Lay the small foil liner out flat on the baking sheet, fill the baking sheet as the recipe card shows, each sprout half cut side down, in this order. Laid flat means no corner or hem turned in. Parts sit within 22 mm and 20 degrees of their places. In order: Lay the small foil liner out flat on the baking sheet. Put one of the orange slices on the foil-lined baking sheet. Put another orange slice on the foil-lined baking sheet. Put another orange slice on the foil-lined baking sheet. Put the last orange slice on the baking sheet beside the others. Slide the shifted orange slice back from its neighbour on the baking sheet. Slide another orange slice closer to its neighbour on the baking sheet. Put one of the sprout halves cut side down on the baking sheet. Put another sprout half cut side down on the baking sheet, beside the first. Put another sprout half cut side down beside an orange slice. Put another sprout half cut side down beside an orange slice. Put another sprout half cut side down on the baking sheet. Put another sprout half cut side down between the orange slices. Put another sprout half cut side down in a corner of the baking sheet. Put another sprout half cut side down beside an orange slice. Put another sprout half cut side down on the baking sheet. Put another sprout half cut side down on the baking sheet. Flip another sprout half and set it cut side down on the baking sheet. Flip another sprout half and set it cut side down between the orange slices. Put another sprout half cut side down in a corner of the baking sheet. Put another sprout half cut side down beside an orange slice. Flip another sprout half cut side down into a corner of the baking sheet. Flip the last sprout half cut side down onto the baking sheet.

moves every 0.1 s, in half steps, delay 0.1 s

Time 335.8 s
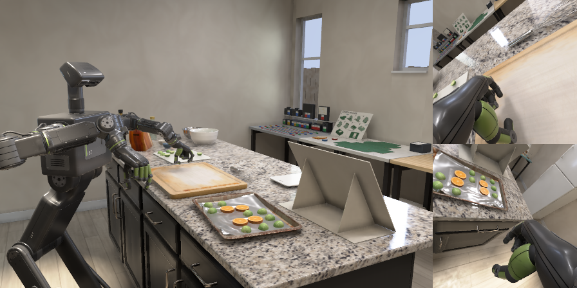C510 R435589552500600500597500476030t515515625i515578625m507544574r491541566l479539560e351554512 L454619748500600500425500434029t516483607i516423608m506456574r490459566l479461560e372566776

L450500622502468499500
L450498622502468499500
L450498622500468500500e440516486
L450498622500468500500e452516486
L451498620502470499500e466508489
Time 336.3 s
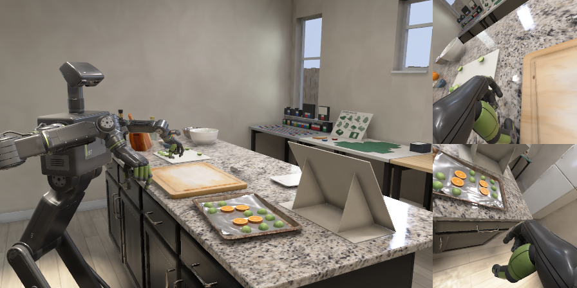C510 R435589552500600500597500476030t515515625i515578625m507544574r491541566l479539560e351554512 L440619781500600500448500415029t516483607i516423608m506456574r490459566l479461560e351571773

L453498619502472501500e475502493
L453498621500472500500e484504494
L452498622500474500500
L451498620502476499500
L453498619502476499500
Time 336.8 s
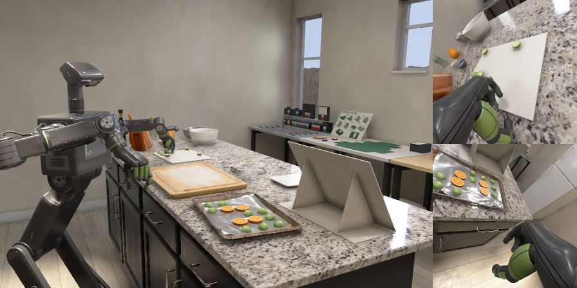C510 R435589552500600500597500476030t515515625i515578625m507544574r491541566l479539560e351554512 L426619815500600499472499404029t516483607i516423608m506456574r490459566l479461560e345572771

L453498621502478499500e523496508
L456498616502480499500e532498510
L461500605502484499500e538498510
L467502588502490499500e541494511
L478508562502494499500e533498507
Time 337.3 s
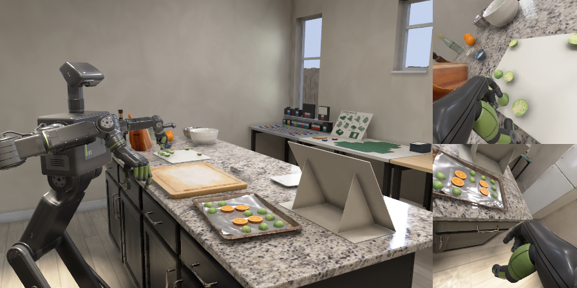C510 R435589552500600500597500476030t515515625i515578625m507544574r491541566l479539560e351554512 L413619847500600499491499400029t516483607i516423608m506456574r490459566l479461560e351571773

L488512537
L496506516
L501500502
hold
hold
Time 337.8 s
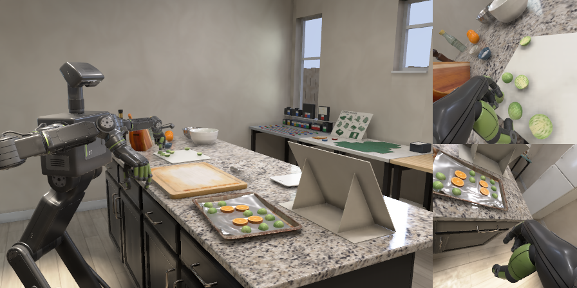C510 R435589552500600500597500476030t515515625i515578625m507544574r491541566l479539560e351554512 L409621857500600500494500400029t516483607i516423608m506456574r490459566l479461560e356571774

hold
hold
L503498497
hold
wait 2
L502510499
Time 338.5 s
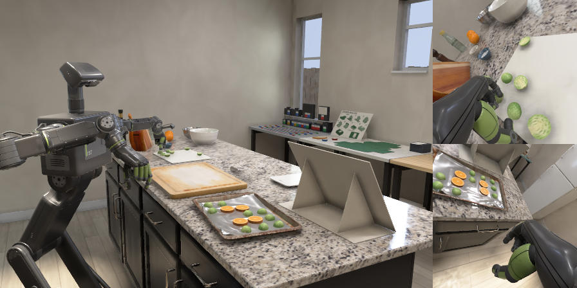C510 R435589552500600500597500476030t515515625i515578625m507544574r491541566l479539560e351554512 L410622857500600500494500400029t516483607i516423608m506456574r490459566l479461560e357571774

L502524499
L499536498
L499538498
L501530498
L501520498
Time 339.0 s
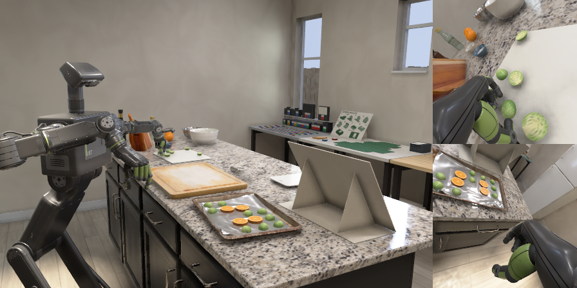C510 R435589552500600500597500476030t515515625i515578625m507544574r491541566l479539560e351554512 L410629857500600500494500400029t516483607i516423608m506456574r490459566l479461560e358573774

hold
hold
Lt501488500i501512501
Lt501487500
Li501512500
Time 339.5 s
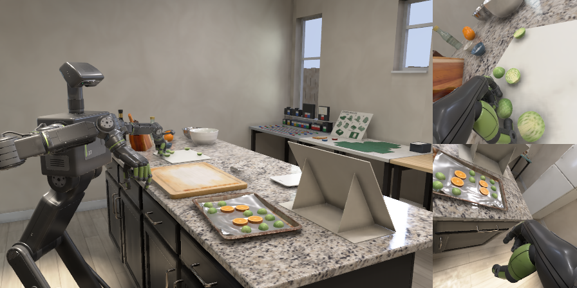C510 R435589552500600500597500476030t515515625i515578625m507544574r491541566l479539560e351554512 L410631857501600500494500400027t516482607i516424607m506456574r490459566l479461560e358573774

Lt500498500i500501500
L498504499t500502498i501503498m500500498r500500499l500500499
Lm500500497r500500497l500500497
Lt500500499i501505499
Lm500500497r500500497
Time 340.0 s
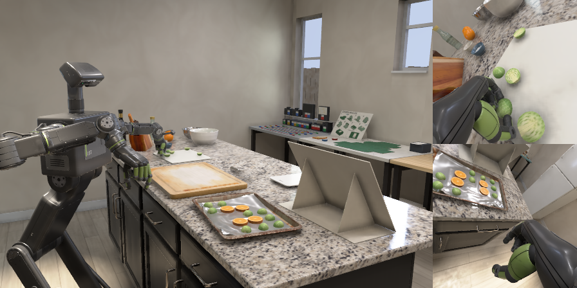C510 R435589552500600500597500476030t515515625i515578625m507544574r491541566l479539560e351554512 L410632857501600500494500400019t516478606i517431607m507456573r490459565l479461559e358573774

Lt500498500m500500497r500500497l501499498
L499502498501500502500
Lm500500497r499499497l500499498
hold
L499488498
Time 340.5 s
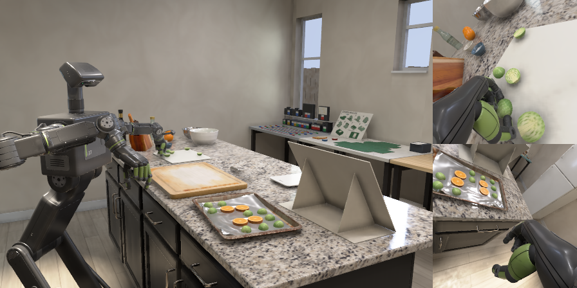C510 R435589552500600500597500476030t515515625i515578625m507544574r491541566l479539560e351554512 L410631857500600500494500400019t517478607i517431607m507456569r490459561l479460555e359573774

L499464496
L508444477500504500500
L523434442500510500500
L537446410500516500500
L548470393500520500500e462504490
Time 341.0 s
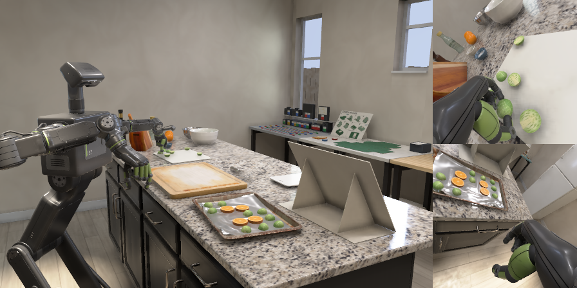C510 R435589553500600500597500476030t515515625i515578625m507544574r491541566l479539560e351554512 L413622851500600500491500400019t517478607i517431608m507456567r490459559l478460554e354571774

L554490383500522500500e473510491
L556498382501522502500e484506494
L555500380499522502500e493500498
L557500378498524501500e500502500
L557498378498526501500e507500502
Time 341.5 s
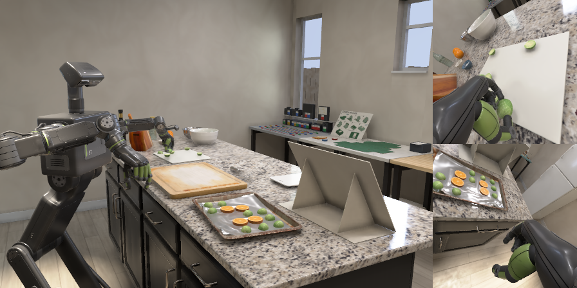C510 R435589552500600500597500476030t515515625i515578625m507544574r491541566l479539560e351554512 L427619821500600501471501404019t517478607i517431608m507456567r490459559l478460554e347571772

L555498380498528501500e518498505
L555498380498528501500e525498507
L555500380498528501500
L557498380500530500500
L556500382500530500500
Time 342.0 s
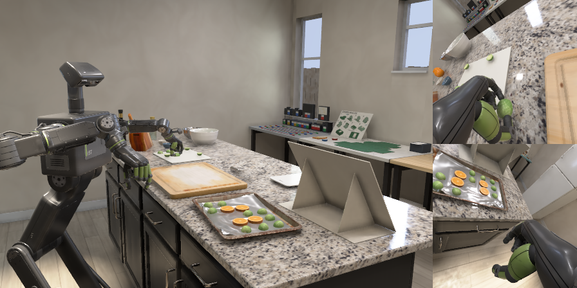C510 R435589552500600500597500476030t515515625i515578625m507544574r491541566l479539560e351554512 L442619789500600501448500414019t517478607i517431608m507456567r490459559l478460554e352571774

L555498380498532501500e563486511
L553498381498532501500e573490506
L554498383499530498500
L556496382499530498500
L553500381500532500500
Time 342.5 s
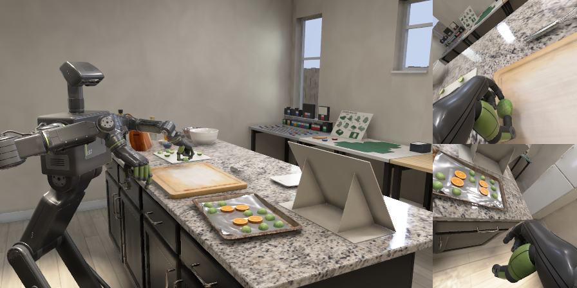C510 R435589552500600500597500476030t515515625i515578625m507544574r491541566l479539560e351553512 L457619757500600501426501433019t517478607i517431608m507456567r490459559l478460554e371566776

L553498381500532500500
L553498381498532501500
L553496381498532501500
L552496383500530500500
L552496383499530498500
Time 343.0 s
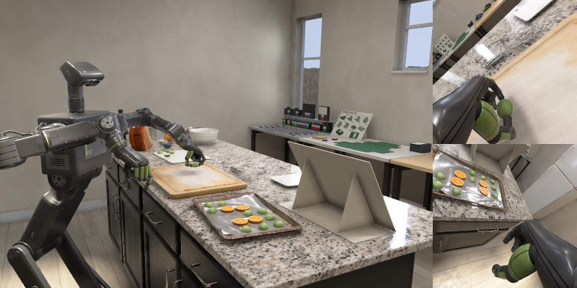C510 R435589552500600500597500476030t515515625i515578625m507544574r491541566l479539560e351553512 L473619725499600500410500457019t517478607i517431608m507456567r490459559l478460554e399557771

L552496383499530498500
L551496381498530499500e592476428
L550498384498530501500
L551496381499530498500
L552496383499528498500
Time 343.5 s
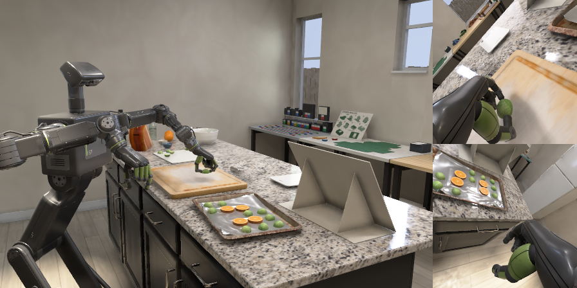C510 R435589552500600500597500476030t515515625i515578625m507544574r491541566l479539560e350554512 L488619693499600500401499484019t517478607i517431608m507456567r490459559l478460554e425551754

L552496383499526498500e564492409
L551496386500526500500e556492405
L553496385499526498500e549502403
L552496383498524499500e544510398
L553498387498522499500e535514396
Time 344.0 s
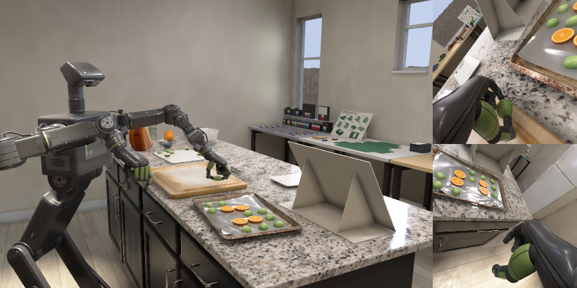C510 R435589552500600500597500476030t515515625i515578625m507544574r491541566l479539560e350554512 L503619661500600501401500510019t517478607i517431608m507456567r490459559l478460554e442549728

L553498387499520498500e528516386
L551502388500520500500e520528380
L545518402499518498500e511538387
L534544430498512499500e503546408
L520558461498506499500
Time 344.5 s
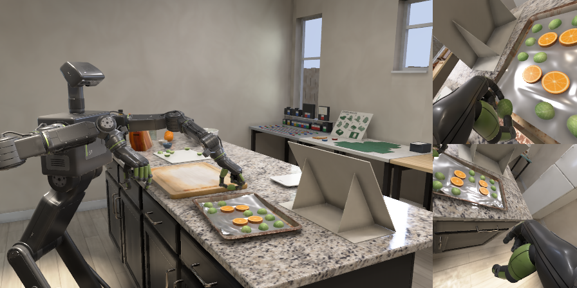C510 R435589552500600500597500476030t515515625i515578625m507544574r491541566l479539560e350554512 L517621630499600501404499529019t517478607i517431608m507456567r490459559l478460554e449555698

L511548488499502498500
L504532505i500502499
L500514508t501500500i500501500
Lt500502500i500498500
Lt499505500i500496500
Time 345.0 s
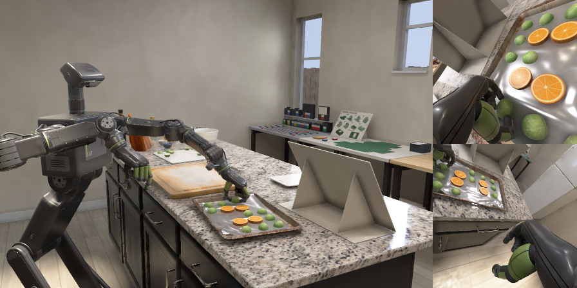C510 R435589552500600500597500476030t515515625i515578625m507544574r491541566l479539560e351554512 L520632624500600501405499532019t517478607i517431608m507456567r490459559l478460554e449563689

Lt498505500i500495500
Lt499503500i499495500m500500502r500500502l500500501
Lm500500504l500501502
Lm500500505l501502503
L497482505t501499500m500500505r500500502l501501503
